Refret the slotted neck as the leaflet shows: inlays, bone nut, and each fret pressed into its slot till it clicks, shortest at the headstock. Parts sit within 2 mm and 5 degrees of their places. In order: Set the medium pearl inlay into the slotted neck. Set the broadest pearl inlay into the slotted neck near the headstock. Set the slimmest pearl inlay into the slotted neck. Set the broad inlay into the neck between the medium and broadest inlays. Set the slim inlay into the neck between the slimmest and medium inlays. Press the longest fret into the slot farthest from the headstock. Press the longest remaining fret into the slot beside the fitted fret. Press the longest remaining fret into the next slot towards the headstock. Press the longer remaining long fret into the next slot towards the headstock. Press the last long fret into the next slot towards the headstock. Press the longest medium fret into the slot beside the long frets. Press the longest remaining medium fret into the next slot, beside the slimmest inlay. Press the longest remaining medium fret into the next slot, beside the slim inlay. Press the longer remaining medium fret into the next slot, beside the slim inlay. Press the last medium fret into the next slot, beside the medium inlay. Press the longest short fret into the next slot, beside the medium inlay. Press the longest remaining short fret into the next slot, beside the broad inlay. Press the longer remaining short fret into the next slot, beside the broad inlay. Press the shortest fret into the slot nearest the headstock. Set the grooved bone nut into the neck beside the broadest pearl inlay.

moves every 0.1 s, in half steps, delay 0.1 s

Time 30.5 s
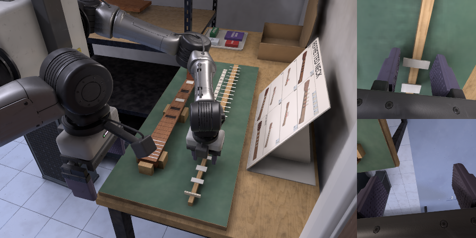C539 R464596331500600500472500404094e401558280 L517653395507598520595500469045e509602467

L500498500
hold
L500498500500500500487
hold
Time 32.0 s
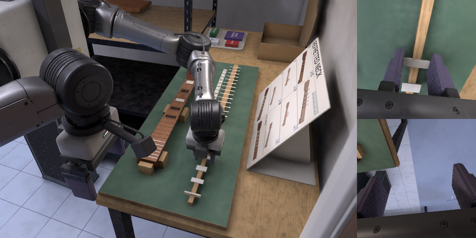C539 R464596331500600500472500404094e401558280 L517651395507598520595500469035e509601467

L477446535495500501500e513476545
L459456562490500506500e512486577
L446474582487500506500
L441492588487500506500
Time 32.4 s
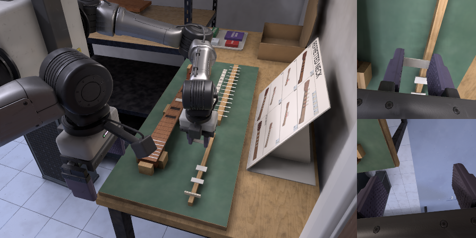C539 R464596331500600500472500404094e401558280 L509642406505599514595500469035e511598481

L438500589487500506500
L438500589487500506500
L440502590487500506500
L443506585488500504500
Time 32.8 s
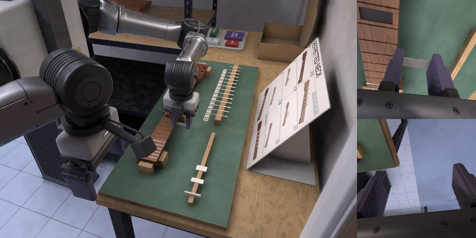C539 R464596331500600500472500404094e401558280 L497641424502600503595500469035e508601503

L457514565493498503500
L472520539
L488516516499500502500
hold
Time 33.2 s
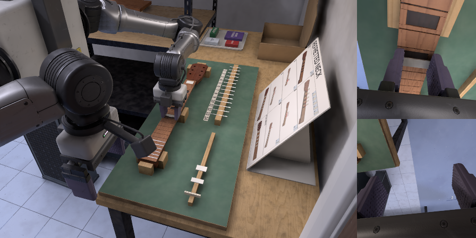C539 R464596331500600500472500404094e401558280 L490644434500600500595500470035e505604514

L499500502
hold
L500500500
L502504501
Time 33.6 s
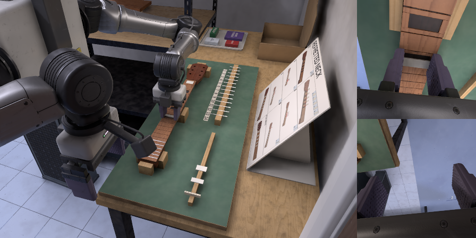C539 R464596331500600500472500404094e401558280 L490644434500600500595500470035e504604514

L502506501
L502506501
L500504500
L499504502
L498504503
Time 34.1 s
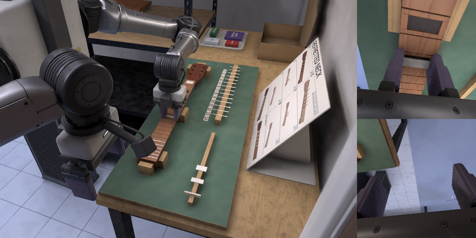C539 R464596331500600500472500404094e401558280 L490645434500600500595500470035e504604515

hold
L495504504
L497504505
L500504504
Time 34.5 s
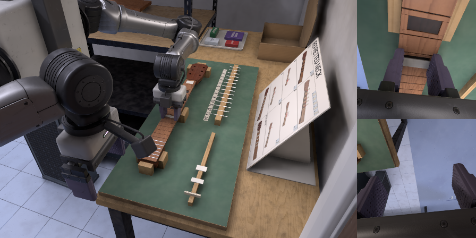C539 R464596331500600500472500404094e401558280 L490645435500600500595500470035e504604515

L502502504
L502502504
hold
hold
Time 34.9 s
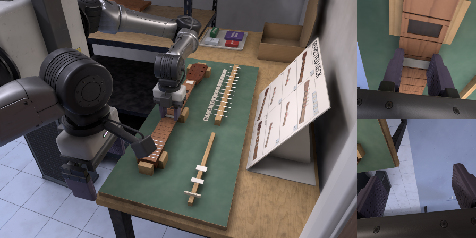C539 R464596331500600500472500404094e401558280 L490646435500600500595500470035e504604516

L501502503500500500510
L501502503500500500507
hold
hold
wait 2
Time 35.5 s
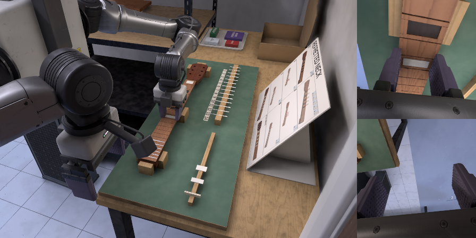C539 R464596331500600500472500404094e401558280 L490646435500600500595500470042e504604516

L500500500
L500496500
L500490500
L500484500
L500484500
hold
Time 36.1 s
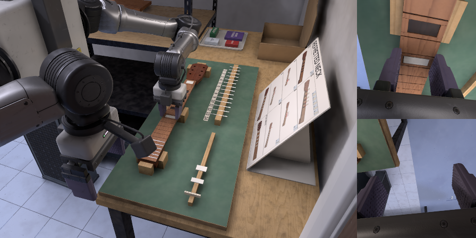C539 R464596331500600500472500404094e401558280 L490643435500600500595500470042e504603516

hold
hold
L511500474500500500505
L525498447503500499500
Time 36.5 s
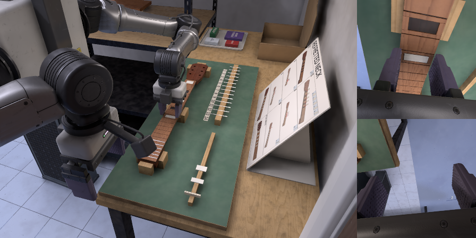C539 R464596331500600500472500404094e401558280 L490643435500600500595500470042e505603514

L535496418505500499500
L542498402509500496500
L546498395512500496500e524484377
L547498393515500495500
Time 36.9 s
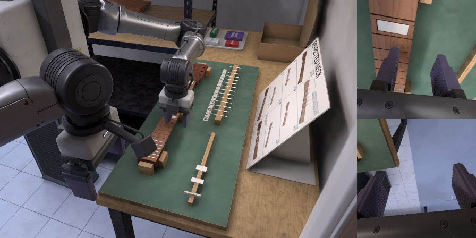C539 R464596331500600500472500404094e401558280 L498642418501600505595500470047e510601493

L547496393513500494500
L547498393513500494500
L545510397513500494500
L543522405512500496500
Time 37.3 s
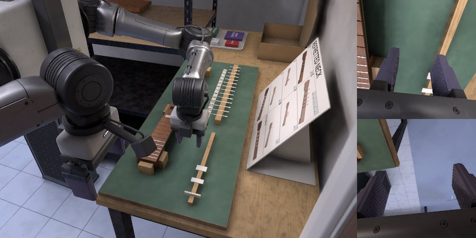C539 R464596331500600500472500404094e401558280 L508642395504599515595501470047e510598467

L529538436507500497500
L514546469
L504534493
L503514499
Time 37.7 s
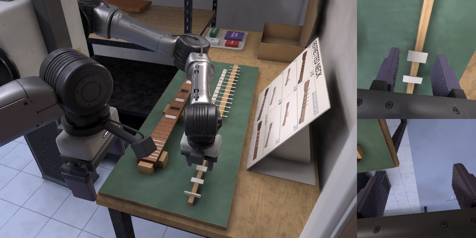C539 R464596331500600500472500404094e401558280 L513650384506598520595501470047e507600456

hold
hold
L500508500501500498493
L501514498
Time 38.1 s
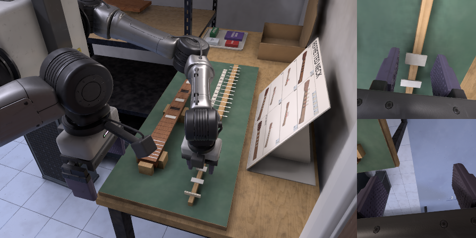C539 R464596331500600500472500404094e401558280 L513650384506598520595500470047e507600456

L501512498
L501506498
L502504501
hold
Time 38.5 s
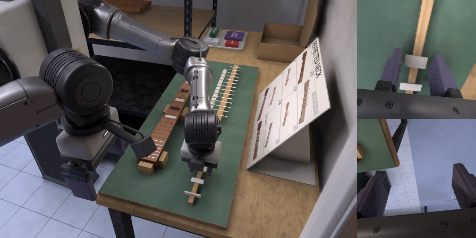C539 R464596331500600500472500404094e401558280 L513652383507598520595500470040e506601455

hold
L500500500500500500483
hold
hold
hold
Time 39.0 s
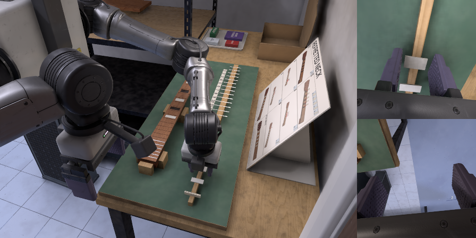C539 R464596331500600500472500404094e401558280 L514653383507598520595500470030e506601456

hold
hold
hold
L500500500500500500494
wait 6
L499476502
L498454511
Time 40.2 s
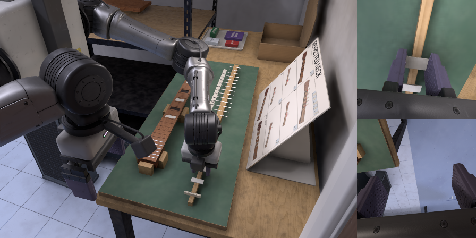C539 R464596331500600500472500404094e401558280 L513651384507598520595500470029e506601456

L495446539496500502500
L493452570493500503500e528462577
L490470594493500503500e528460601
L489488605495500504500e520476612
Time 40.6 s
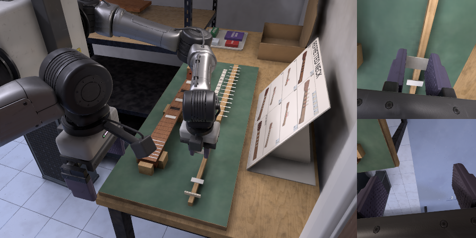C539 R464596331500600500472500404094e401558280 L512641396506599516595499470029e511594470

L486500606495500504500
L486500606493500503500
L486502606493500503500
L488502607493500503500
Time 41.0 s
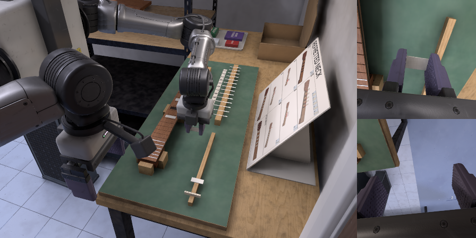C539 R464596331500600500472500404094e401558280 L509641418504599511595499470029e512594494

L488502607493500503500
L486500606495500504500
L486500606495500504500
L488500607493500503500
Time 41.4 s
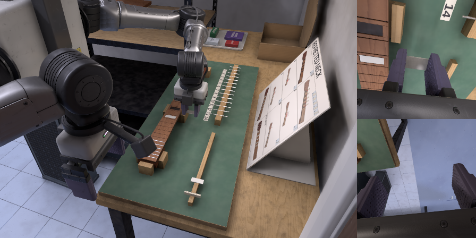C539 R464596331500600500472500404094e401558280 L507641440502600507595500470029e505594519

L486502606495500501500e446480614
L487500604495500501500e437488607
L488500602493500503500
L488504598493500503500
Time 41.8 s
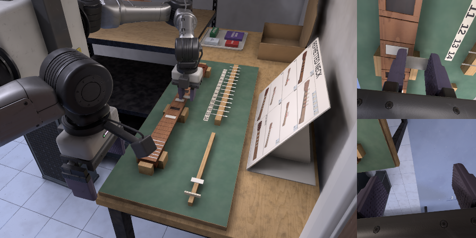C539 R464596331500600500472500404094e401558280 L504641462501600502595500470029e492591542

L491512574
L494518545
L499514518
hold
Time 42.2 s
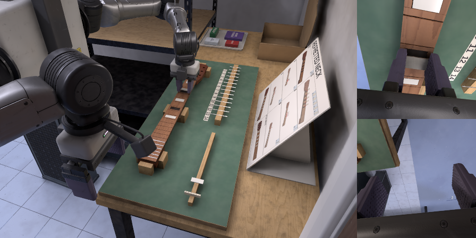C539 R464596331500600500472500404094e401558280 L502644473500600500595500470029e483589552

hold
hold
L500504500
L500508500
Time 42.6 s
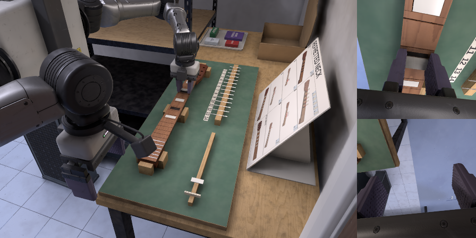C539 R464596331500600500472500404094e401558280 L503644473500600500595500470029e483590552

L500510500
hold
L499502502
L498502503
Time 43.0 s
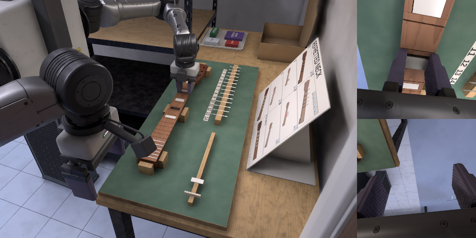C539 R464596331500600500472500404094e401558280 L502645473500600500595500470029e483590552

hold
L495502504
L498502503
L502502504
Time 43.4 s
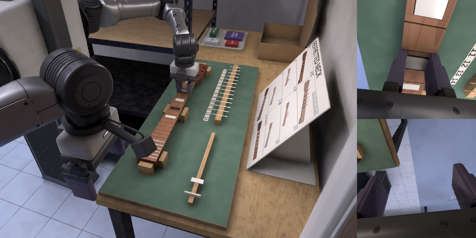C539 R464596331500600500472500404094e401558280 L502646474500600500595500470029e482590552

hold
L502502504
L502502504
hold
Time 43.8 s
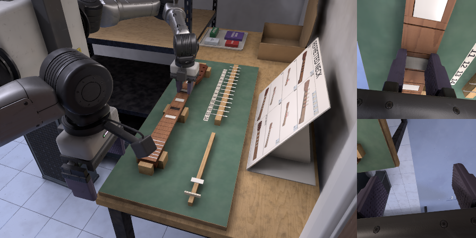C539 R464596331500600500472500404094e401558280 L502646474500600500595500470029e482590553

hold
hold
L501502503500500500510
L501502503500500500507
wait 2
